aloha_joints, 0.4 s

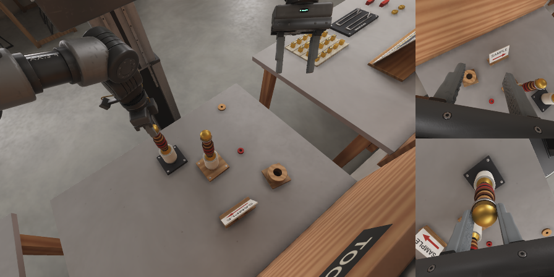R joints 82 13 -115 120 -70 -20 126, 359 -111 247, 0 0 -100, -93 36 0, 34. L joints 101 53 -116 117 -29 -15 -77, 580 221 436, 53 -47 -71, -67 -74 0, 55. Torso joints 932. Base. Camera 788 -123 756, -48 22 -85, 57 81 -11
[1.767, 0.929, -2.023, 2.038, -0.501, -0.262, -1.338, 0.50, 1.433, 0.222, -2.006, 2.095, -1.221, -0.346, 2.205, 0.31, 0.932, 0.000, 0.000, 0.000]

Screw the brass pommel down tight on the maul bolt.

[1.766, 0.929, -2.023, 2.038, -0.500, -0.263, -1.339, 0.50, 1.444, 0.217, -2.024, 2.095, -1.201, -0.343, 2.339, 0.00, 0.932, 0.000, 0.000, 0.000]
